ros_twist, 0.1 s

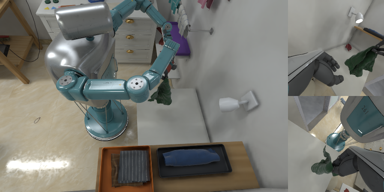R 479 46 356, 53 5 -85, -84 -9 -53, 0, tips 14 42 124, 22 50 125, 4 50 125. L 460 265 292, -30 -77 -56, -95 19 26, 24, tips 15 -27 124, 21 -66 125, 4 -67 125. Base. Camera 427 -540 1079, -5 51 -86, 97 23 8

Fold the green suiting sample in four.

right_twist: {linear: {x: 0.006, y: -0.003, z: -0.002}, angular: {x: 0.00, y: 0.00, z: -0.74}}
right_gripper: {position: 0.000}
right_thumb: {thumb_x: 0.000, thumb_y: 0.000, thumb_z: 0.000}
right_index: {index_x: 0.000, index_y: 0.000, index_z: 0.000}
right_middle: {middle_x: 0.000, middle_y: 0.000, middle_z: 0.000}
left_twist: {linear: {x: 0.000, y: 0.000, z: 0.000}, angular: {x: 0.00, y: 0.00, z: 0.00}}
left_gripper: {position: 0.024}
left_thumb: {thumb_x: 0.000, thumb_y: 0.000, thumb_z: 0.000}
left_index: {index_x: 0.000, index_y: 0.000, index_z: 0.000}
left_middle: {middle_x: 0.000, middle_y: 0.000, middle_z: 0.000}
cmd_vel: {linear: {x: 0.000, y: 0.000}, angular: {z: 0.00}}
